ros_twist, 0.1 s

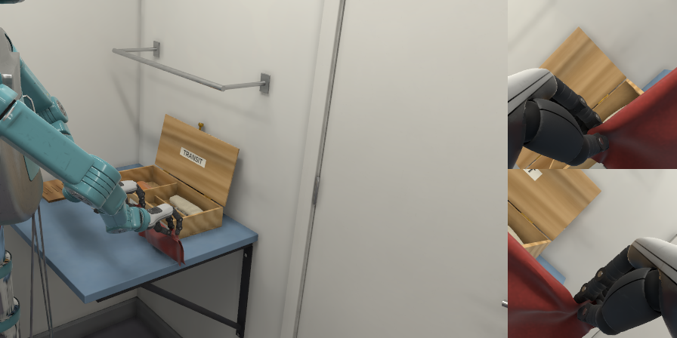R 498 39 911, 50 24 -83, 74 37 56, 0, tips 12 40 123, 24 49 125, 4 52 126. L 426 210 912, 52 19 -83, -78 -29 -56, 0, tips 15 -40 123, 20 -53 125, 4 -51 124. Base. Camera 191 -1362 1675, 34 87 -36, 94 -33 9

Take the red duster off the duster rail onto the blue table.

right_twist: {linear: {x: -0.050, y: -0.017, z: -0.030}, angular: {x: 0.00, y: 0.00, z: 0.00}}
right_gripper: {position: 0.000}
right_thumb: {thumb_x: 0.000, thumb_y: 0.000, thumb_z: 0.000}
right_index: {index_x: 0.000, index_y: 0.000, index_z: 0.000}
right_middle: {middle_x: 0.000, middle_y: 0.000, middle_z: 0.000}
left_twist: {linear: {x: -0.044, y: -0.023, z: -0.028}, angular: {x: 0.00, y: 0.00, z: 0.00}}
left_gripper: {position: 0.000}
left_thumb: {thumb_x: 0.000, thumb_y: 0.000, thumb_z: 0.000}
left_index: {index_x: 0.000, index_y: 0.000, index_z: 0.000}
left_middle: {middle_x: 0.000, middle_y: 0.000, middle_z: 0.000}
cmd_vel: {linear: {x: 0.000, y: 0.000}, angular: {z: 0.00}}
